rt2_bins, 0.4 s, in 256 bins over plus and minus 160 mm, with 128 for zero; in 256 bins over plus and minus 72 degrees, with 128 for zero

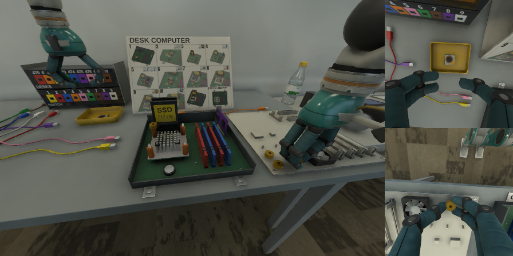R 359 -270 29, 0 0 -100, -11 99 0, 7, tips 0 -12 145, 12 13 146, -12 12 146. L 648 263 125, 9 1 -100, 6 -100 -1, 33, tips 0 26 130, 12 -24 131, -12 -25 131. Base. Head -8 33. Camera 196 -13 235, 83 -12 -54, -14 -99 0

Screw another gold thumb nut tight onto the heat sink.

0 129 134 171 128 128 129 255 128 128 128 128 128 128 128 128 128 128 128 128 128 128 128 188 128 128 128 128 128 128 128 128 128 128 128 128 128 128
